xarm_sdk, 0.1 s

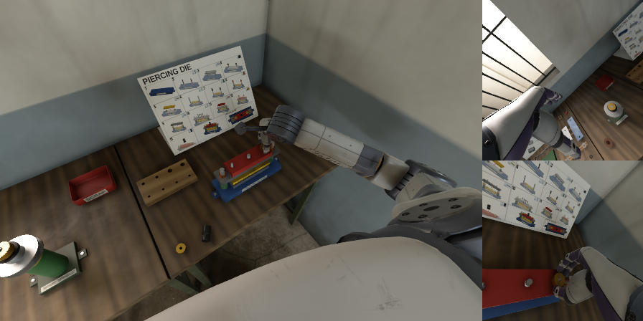R 503 -287 990, 2 1 -100, 93 -36 2, 26, tips 14 26 125, 24 67 126, 6 66 125, -10 42 56, -22 42 51. L 358 515 1380, 0 0 -100, -100 0 0, 96, tips 15 12 123, 21 -106 124, 4 -106 125, -13 -107 122, -28 -104 102. Base. Head -24 53. Camera 118 -30 1515, 55 -24 -80, -41 -91 0
right.set_servo_cartesian([502.6, -286.9, 989.6, 178.8, -0.9, 68.8])
right.set_gripper_position(227)
right.move_thumb(14.4, 25.9, 124.7)
right.move_index(24.0, 67.2, 125.6)
right.move_middle(5.8, 65.8, 125.2)
right.move_ring(-9.7, 42.0, 55.9)
right.move_little(-21.9, 42.2, 51.0)
left.set_servo_cartesian([357.6, 514.8, 1379.7, 180.0, 0.0, -90.0])
left.set_gripper_position(850)
left.move_thumb(15.0, 12.0, 123.1)
left.move_index(21.1, -105.7, 124.2)
left.move_middle(4.0, -106.2, 125.3)
left.move_ring(-12.5, -106.9, 121.5)
left.move_little(-28.1, -104.4, 102.2)
base.move(0.0, 0.0, 0.0)
head.move(-24.1, 53.3)

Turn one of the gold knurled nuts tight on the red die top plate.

right.set_servo_cartesian([501.5, -287.4, 989.6, 178.7, -0.3, 90.1])
right.set_gripper_position(285)
right.move_thumb(14.5, 22.9, 124.3)
right.move_index(24.0, 69.2, 125.6)
right.move_middle(5.8, 69.7, 125.3)
right.move_ring(-9.7, 39.9, 60.5)
right.move_little(-21.0, 39.6, 54.6)
left.set_servo_cartesian([357.5, 514.5, 1379.8, 180.0, 0.0, -90.0])
